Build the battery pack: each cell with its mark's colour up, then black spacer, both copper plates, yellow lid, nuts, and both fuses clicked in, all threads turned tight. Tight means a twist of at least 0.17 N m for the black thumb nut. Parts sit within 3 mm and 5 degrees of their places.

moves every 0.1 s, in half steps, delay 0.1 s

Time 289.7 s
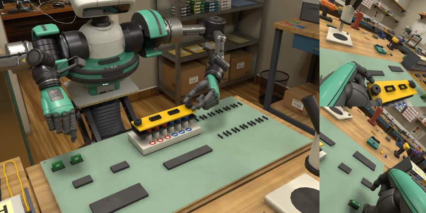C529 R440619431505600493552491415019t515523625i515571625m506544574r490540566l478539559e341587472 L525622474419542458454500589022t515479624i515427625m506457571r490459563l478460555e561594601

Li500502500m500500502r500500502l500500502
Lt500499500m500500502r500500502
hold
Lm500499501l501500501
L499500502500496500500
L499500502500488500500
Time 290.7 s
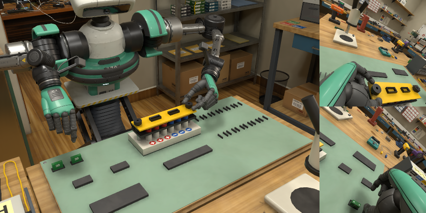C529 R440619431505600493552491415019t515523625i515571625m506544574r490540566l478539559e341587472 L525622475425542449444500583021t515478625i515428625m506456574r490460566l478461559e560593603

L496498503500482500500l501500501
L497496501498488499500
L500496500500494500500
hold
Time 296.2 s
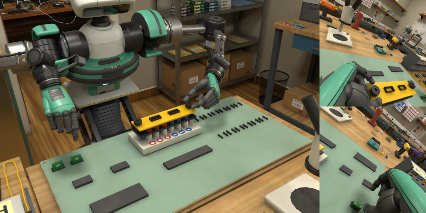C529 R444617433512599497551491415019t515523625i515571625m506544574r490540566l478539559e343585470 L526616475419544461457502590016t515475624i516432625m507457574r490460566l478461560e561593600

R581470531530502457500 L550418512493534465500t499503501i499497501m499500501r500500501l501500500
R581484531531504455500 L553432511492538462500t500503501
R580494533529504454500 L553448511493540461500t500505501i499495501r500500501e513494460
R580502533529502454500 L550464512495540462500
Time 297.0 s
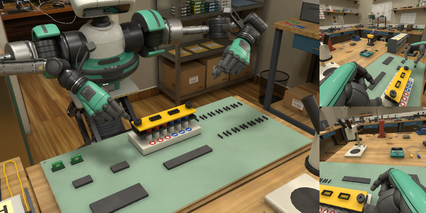C529 R480613448564569532545499411019t515523625i515571625m506544574r490540566l478539559e353583460 L548598480442581492515520597019t515477624i515430625m506457575r490460566l479461560e566591584

R516508508 L546496512495538462500
L545496513493538461500
R497500501 L545496513493538461500
L547500514493538461500
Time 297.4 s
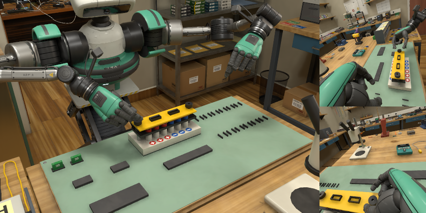C529 R484614449568565534545499411019t515523625i515571625m506544574r490540566l478539559e355584459 L559598483467594500546516587019t515477624i515430625m506457575r490460566l479461560e566589575

L550506516493538461500
L560518519494536463500
L564524521495532466500
L543518512497520479500
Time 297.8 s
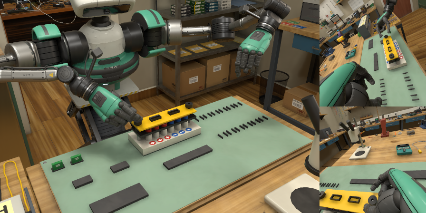C529 R484615449568565534545499411019t515523625i515571625m506544574r490540566l478539559e355584459 L572601486493600500570504571019t515477624i515430625m506457575r490460566l479461560e566588571

L515506505
hold
hold
hold
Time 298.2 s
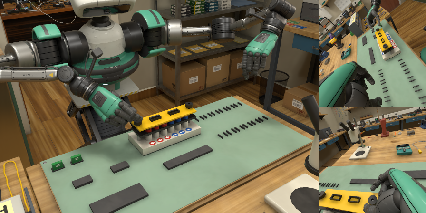C529 R484615449568565534545499411019t515523625i515571625m506544574r490540566l478539559e355584459 L576602487500600500575500567019t515477624i515430625m506457575r490460566l479461560e566588571

hold
R498514499504500493500
R499528497507500486500
R496530498507500486500
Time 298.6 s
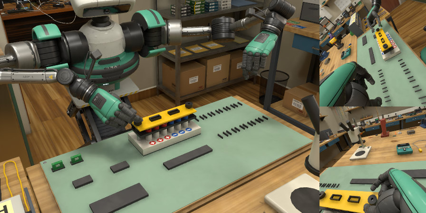C529 R484617449571561535545500411019t515523625i515571625m506544574r490540566l478539559e354586460 L576602488500600500574500567019t515477624i515430625m506457575r490460566l479461560e566588571

R496522498505500489500
R500512500
hold
hold
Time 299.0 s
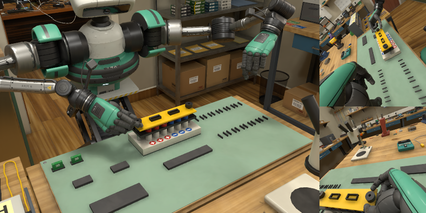C529 R484620449574557537545500411019t515523625i515571625m506544574r490540566l478539559e353588460 L576602487500600500574500567019t515477624i515430625m506457575r490460566l479461560e566588571

hold
Rt500503500i500498500
Rt500505500i500496500
Rt500505500
Rt500505500i500496500
Rt500505500i500496500
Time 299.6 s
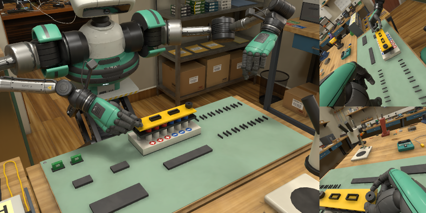C529 R484620449574557537545500411013t515528625i516568625m506544574r490540566l478539559e353588460 L576602487500600500574500567019t515477624i515430625m506457575r490460566l479461560e566588571

Rt500504500i500496500
Rt500501500i500499500
Rt502519493i503481494m500500498r500500499l501500499
Rt504537482i506465483m500500497r500500497l501500497
Rt507547471i509455471m500500497
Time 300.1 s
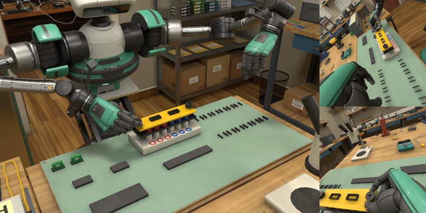C529 R484620449574557537545500411008t516531624i516565625m506544573r490540565l479539559e353588460 L576602487500600500574500567019t515477624i515430625m506457575r490460566l479461560e566588571

Rt506546472m500500497r500500497
Rt506546472i509455472m500500497r500500497l500500498
R498498499m500500497l500501498
Ri510454472m500500497r500500497l501501498
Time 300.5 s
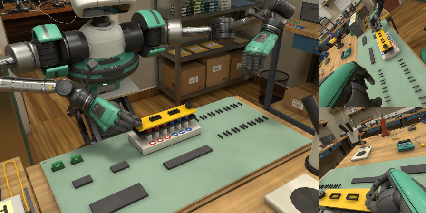C529 R484620450574557537545500411006t516534624i515565624m506544569r491540561l479539555e353588460 L575602488500600500574500567019t515477624i515430625m506457575r490460566l479461560e566588571

Rt506544473m500500497r500500497l500501498
R499498497500502500500
R498500499500510500500m500500497r499501498l500500498
R497500501502520501500
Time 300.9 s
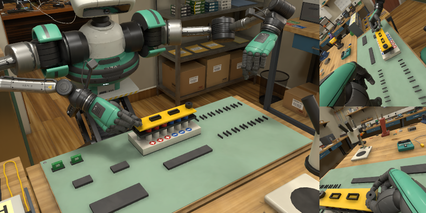C529 R484620450574557535543499410006t515534623i515565624m507544566r491540558l479541553e353588460 L576602488500600500574500567019t515477624i515430625m506457575r490460566l479461560e566588571

R497500501502526501500
R497500501500524500500i510453471m500501498r500501499l500501499
R498500499500516500500
hold
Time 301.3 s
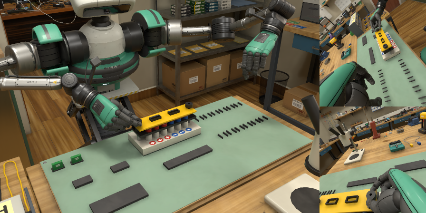C529 R484620450579557524529500404005t514536623i515567625m507545563r490541557l478541552e354589459 L576602488500600500574500567019t515477624i515430625m506457575r490460566l479461560e566588571

R498500495t508541475r500501499
hold
hold
R498500495500506500500
R497500496500510500500
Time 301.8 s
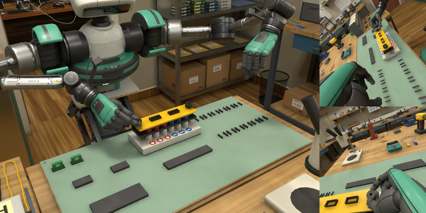C529 R484620450579557523527500404005t514536623i516567625m507545562r490542556l478541551e354589459 L576602488500600500574500567019t515477624i515430625m506457575r490460566l479461560e566588571

R497500496498508499500
hold
hold
Rt507532484i507461481
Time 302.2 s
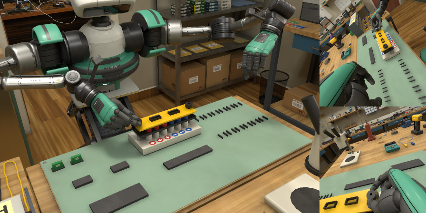C529 R484620450580557520524500403005t513536623i516567625m507545562r490542556l478541551e355590459 L576602488500600500574500567019t515477624i515430625m506457575r490460566l479461560e566588571

Rt502512496i502485496
Rt500499500i500501500
Ri500502500
Rt500500499i500502500
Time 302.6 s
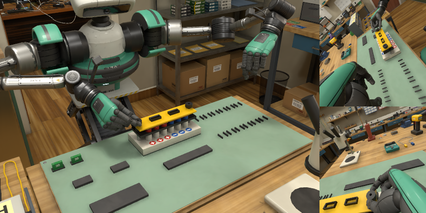C529 R484620450580557519524500403008t513533623i516568625m507545562r490542556l478541551e355590459 L576602488500600500574500567019t515477624i515430625m506457575r490460566l479461560e566588571

Rt500500499i500503500
Rt500495500i500505500m500499502r500499501l500499501
Rt501490501m500499506r500497503l500499504
R500500500t501489501i499502500r500499506l500499503
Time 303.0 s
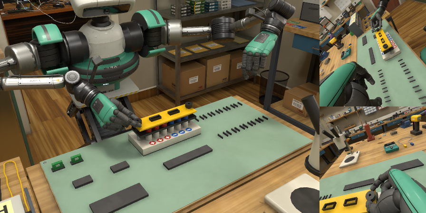C529 R484620450580557519523500403014t514529623i516572625m507544564r490542557l478541552e355590459 L576602487500600500574500567019t515477624i515430625m506457575r490460566l479461560e566588571

Rt501494501i499499500m500500506r500499505l501499506
Rt501499500i500498500m500500506
Rm500500505r500500502l501499504
Rt500501500i500499500m500500502r500500502l500500502
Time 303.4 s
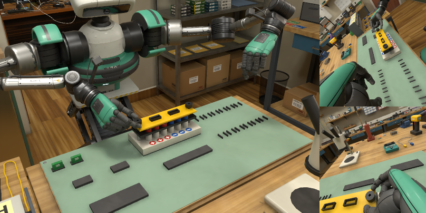C529 R484620450580557519523500403021t515522624i515572625m507544572r490540563l479539558e355590459 L576602487500600500574500567019t515477624i515430625m506457575r490460566l479461560e566588571

Rm500500502r500500502l500500501
Rr500500502
R500500500500496500500
R500502500501478503500r500500501
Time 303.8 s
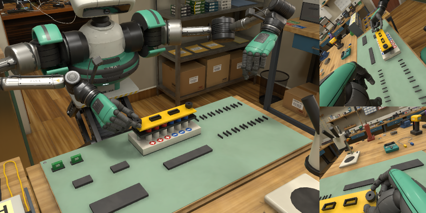C529 R484620450580557520524500403020t515522624i515571625m507544574r490540565l479539559e355590459 L576602487500600500574500567019t515477624i515430625m506457575r490460566l479461560e566588571

R499500497502462501500
R497496496501470498500
Re496492504
R500498500
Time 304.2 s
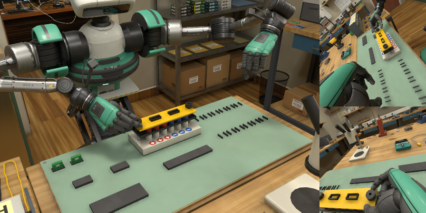C529 R483620450575557535542500409020t515522624i515571625m507544574r490540566l479539559e352588461 L575602487500600500574500567019t515477624i515430625m506457575r490460566l479461560e566588571

hold
Rt500502500i500498500
Rt500504500i500496500
hold
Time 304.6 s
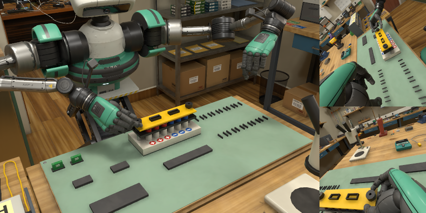C529 R484620450575557535542500409018t515524624i515570625m507544574r490540566l479539559e352588461 L576602487500600500574500567019t515477624i515430625m506457575r490460566l479461560e566588571

Rt500504500i500496500
Rt500503500i500501500
Rt500503500
Rt500503500
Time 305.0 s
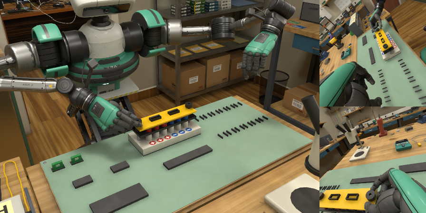C529 R484620450575557535542500409013t515529624i515570625m507544574r490540566l479539559e352588461 L576602487500600500574500567019t515477624i515430625m506457575r490460566l479461560e566588571

Rt500503500
Rt500503500
Rt500503500
Rt500503500
Rt500503500
Rt500503500
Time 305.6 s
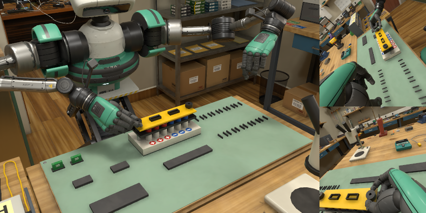C529 R484620450575557535542500409009t515533624i515570625m507544575r490540566l479539559e352588461 L575602487500600500574500567019t515477624i515430625m506457575r490460566l479461560e566588571

Rt501516494i502482495m500500498r500500499l500500499
Rt504533483i506465485m500500497r500500497l500500497
Rt507545471i509454474m500500497
Rt507544472i509456475m500500497r500500497l501501497
Ri509456475m500500497r500500497l501501498
